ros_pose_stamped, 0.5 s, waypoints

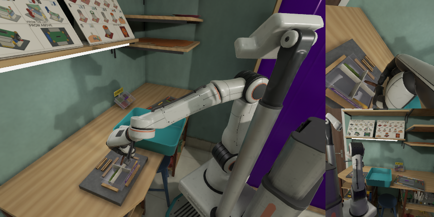R 355 400 85, 19 -27 -94, 83 55 1, 0, tips 25 53 154, 26 78 157, 9 62 94, -14 59 83, -30 58 76. Base. Camera -177 585 652, 69 -52 -49, -58 -81 4
pose: {position: {x: 0.3552, y: 0.3997, z: 0.0846}, orientation: {x: 0.468, y: 0.868, z: -0.073, w: 0.149}}
gripper: {position: 0.0000}
thumb: {thumb_x: 0.0253, thumb_y: 0.0532, thumb_z: 0.1542}
index: {index_x: 0.0260, index_y: 0.0779, index_z: 0.1572}
middle: {middle_x: 0.0094, middle_y: 0.0621, middle_z: 0.0939}
ring: {ring_x: -0.0139, ring_y: 0.0594, ring_z: 0.0835}
little: {little_x: -0.0305, little_y: 0.0579, little_z: 0.0757}
base: {forward: 0.0000, left: 0.0000, turn_left: 0.000}

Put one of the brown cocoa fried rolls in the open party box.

pose: {position: {x: 0.3535, y: 0.4009, z: 0.0626}, orientation: {x: 0.464, y: 0.870, z: -0.080, w: 0.150}}
thumb: {thumb_x: 0.0253, thumb_y: 0.0547, thumb_z: 0.1537}
index: {index_x: 0.0261, index_y: 0.0754, index_z: 0.1560}
middle: {middle_x: 0.0094, middle_y: 0.0622, middle_z: 0.0943}
ring: {ring_x: -0.0140, ring_y: 0.0594, ring_z: 0.0839}
little: {little_x: -0.0305, little_y: 0.0579, little_z: 0.0767}
base: {forward: 0.0000, left: -0.0001, turn_left: 0.000}
